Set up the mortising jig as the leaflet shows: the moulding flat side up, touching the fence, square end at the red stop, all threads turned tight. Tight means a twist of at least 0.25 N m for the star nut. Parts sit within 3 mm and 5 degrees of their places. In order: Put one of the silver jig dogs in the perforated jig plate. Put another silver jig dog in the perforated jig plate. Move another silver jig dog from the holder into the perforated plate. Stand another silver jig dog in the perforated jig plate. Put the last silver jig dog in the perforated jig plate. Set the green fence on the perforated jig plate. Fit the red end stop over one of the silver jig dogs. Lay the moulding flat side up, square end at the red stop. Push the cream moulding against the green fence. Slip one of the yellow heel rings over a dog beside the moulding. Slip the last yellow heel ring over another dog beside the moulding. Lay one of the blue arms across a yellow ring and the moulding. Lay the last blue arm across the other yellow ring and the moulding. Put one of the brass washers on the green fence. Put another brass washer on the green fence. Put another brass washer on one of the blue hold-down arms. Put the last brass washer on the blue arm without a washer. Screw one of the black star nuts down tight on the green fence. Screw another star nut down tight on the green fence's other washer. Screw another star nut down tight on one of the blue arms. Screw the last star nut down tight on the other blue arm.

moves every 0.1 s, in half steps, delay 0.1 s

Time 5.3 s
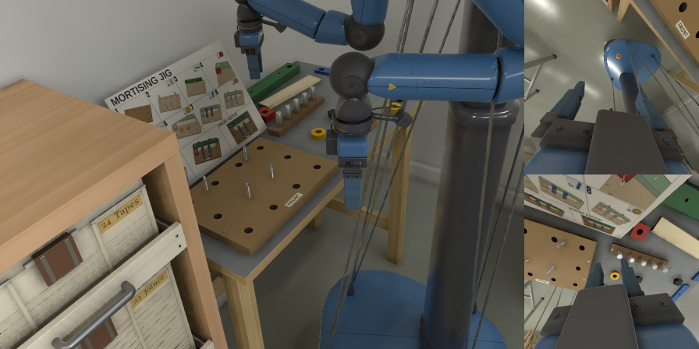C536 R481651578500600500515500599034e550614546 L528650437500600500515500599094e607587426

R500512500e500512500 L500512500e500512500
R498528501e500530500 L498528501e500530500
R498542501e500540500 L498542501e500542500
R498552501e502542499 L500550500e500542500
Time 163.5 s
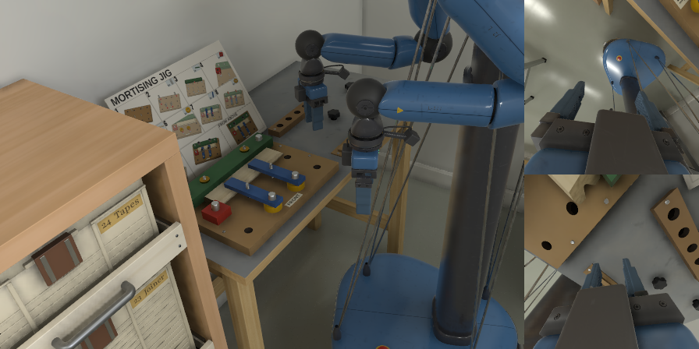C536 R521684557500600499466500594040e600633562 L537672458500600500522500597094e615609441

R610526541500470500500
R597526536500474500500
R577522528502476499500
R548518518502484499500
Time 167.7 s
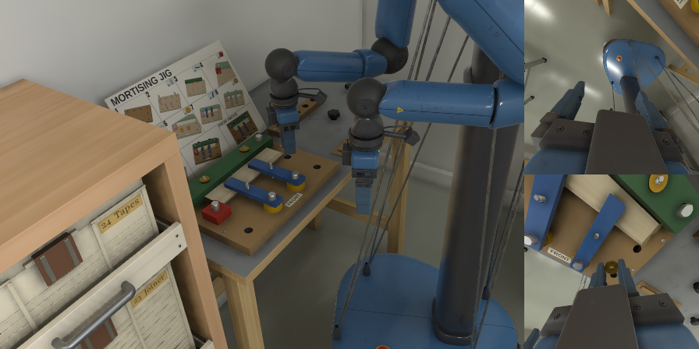C536 R496678518500600501489499599024e568636556 L537672458500600500522500597094e615609441

R416500422498522501500
R418504425498522501500
R427508436498520501500
R443512449498518501500
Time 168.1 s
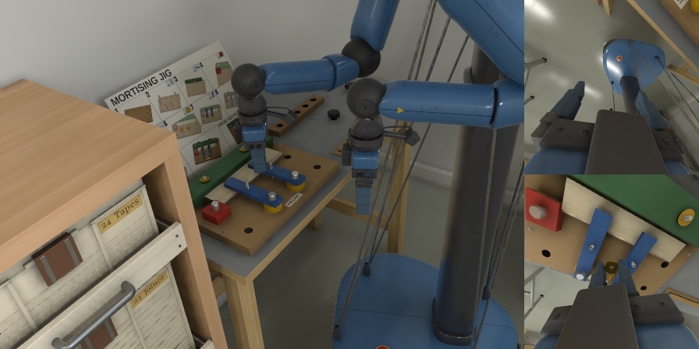C536 R478678501501600501506499600024e548631543 L537672458500600500522500597094e615609441

R464512469498512501500
R483510485498506501500
R495506496
R500502500
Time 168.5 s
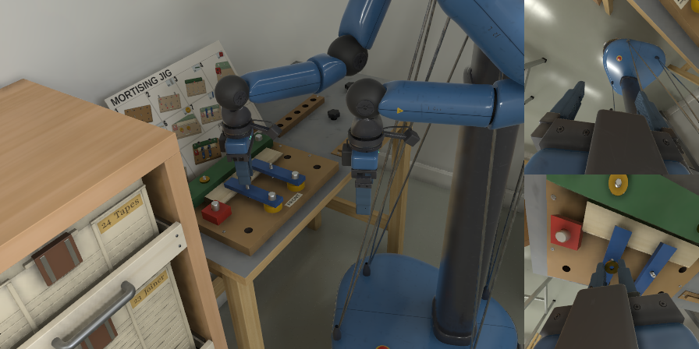C536 R471681495500600500514500599024e539626537 L537672458500600500523500597094e615609441

hold
hold
hold
R502504499
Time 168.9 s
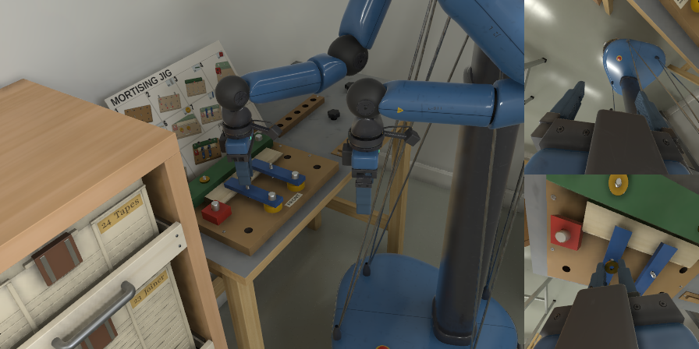C536 R471681495500600500514500599024e539626537 L537672458500600500522500597094e615609441

R503508501
R503510501
R500510500
R500510500
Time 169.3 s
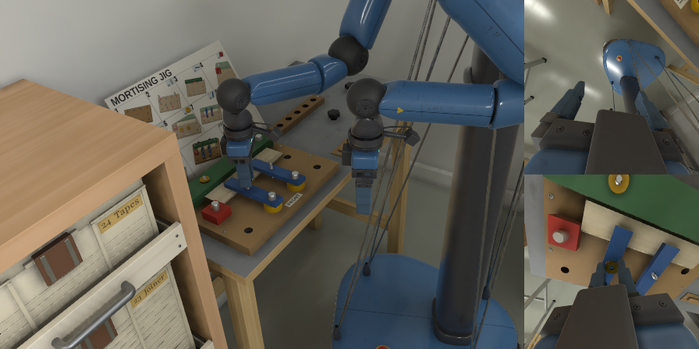C536 R472683495500600500514500599024e539626537 L537672458500600500522500597094e615609441

R500508500
R500510500
R500510500
R500508500
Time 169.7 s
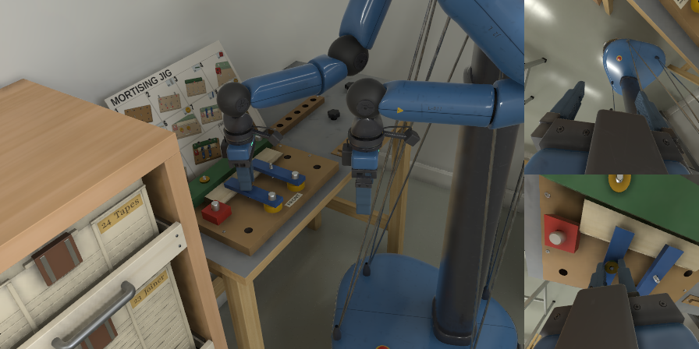C536 R472685495500600500514500599024e539626537 L537672458500600500522500597094e615609441

R500508500500500500512
R500506500
R500504500
hold
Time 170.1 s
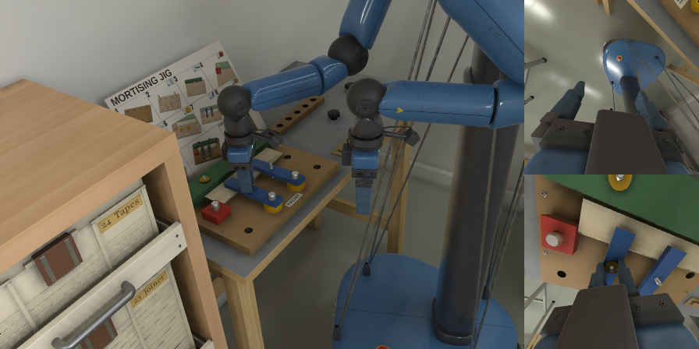C536 R472687495500600500514500599032e539626537 L537672458500600500522500597094e615609441

hold
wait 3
R500484500
R501468502500500500504
R505464504
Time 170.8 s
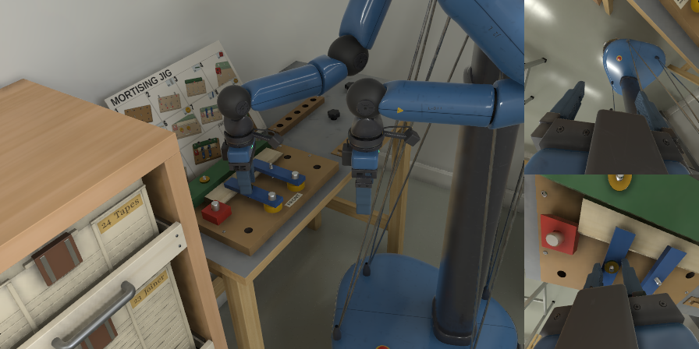C536 R472686495500600500514500599036e539626537 L537672458500600500523500597094e615609441

R513470513500498500500
R530478530500496500500
R551484550500492500500
R572488570502490499500
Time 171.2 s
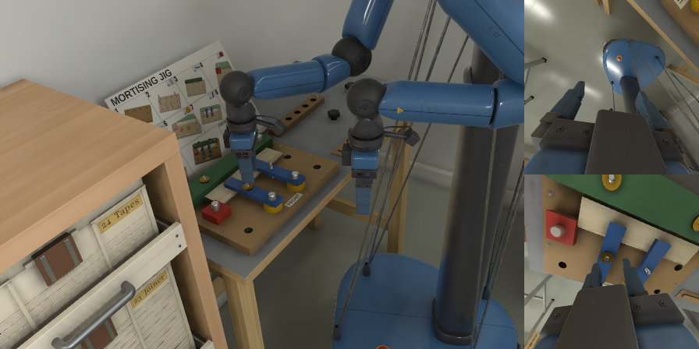C536 R475679498500600500512500599040e543628540 L537672458500600500523500597094e615609441

R583490584502490499500
R588494587500492500500
R587496586500492500500
R576498576502490499500
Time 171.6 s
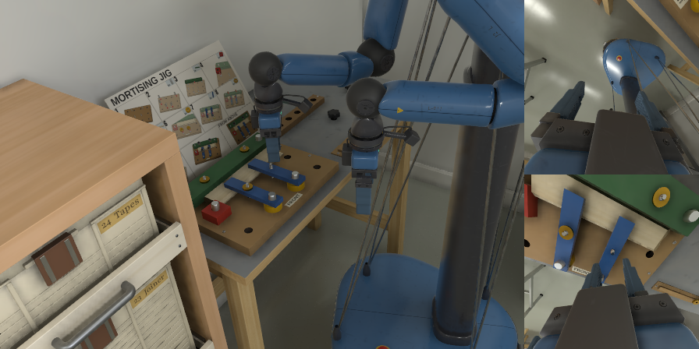C536 R492677515500600499505501600040e561635552 L537672458500600500522500597094e615609441

R560498560502492499500
R538500537502494499500
R518502519
hold
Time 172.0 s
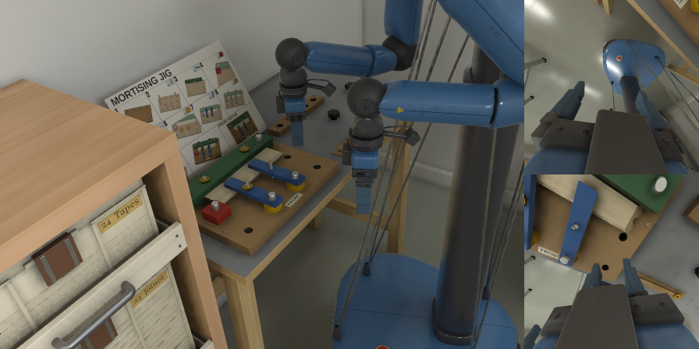C536 R505676528500600500499500600040e576637560 L537672459500600500522500597094e615609441

R501500502
hold
hold
B501503501
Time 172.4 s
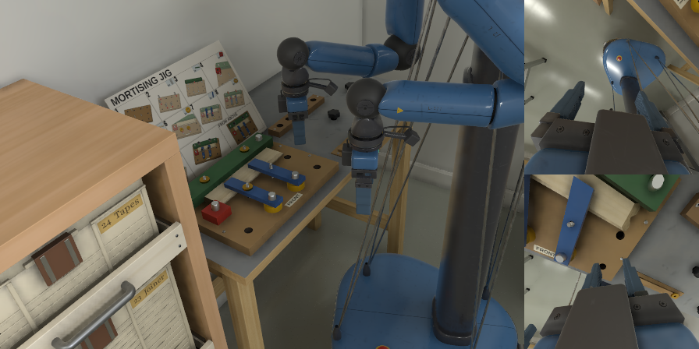C536 R506676529500600500499500600040e577637561 L537672458500600500523500597094e615609441

B504512505
B507524510
B511536515
R495500489 B514546519
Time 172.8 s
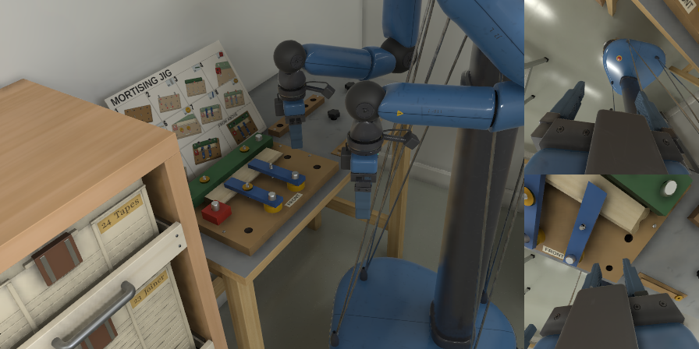C536 R503676522500600500497500600040e573637556 L535672452500600499520501598094e613609437

B516554522
B517559524
B517560525
B516557524
